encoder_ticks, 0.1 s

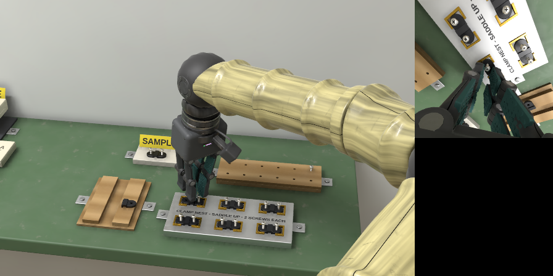R joints 107 22 69 88 -75 -67 6, 825 39 847, 9 14 -99, -83 56 0, 12. Torso joints 497. Camera -6 -358 1533, 77 34 -54, 41 -91 0
3262,2303,2837,3052,1200,1284,2111,12,497

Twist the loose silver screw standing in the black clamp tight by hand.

3233,2310,2878,3038,1222,1246,1820,12,496
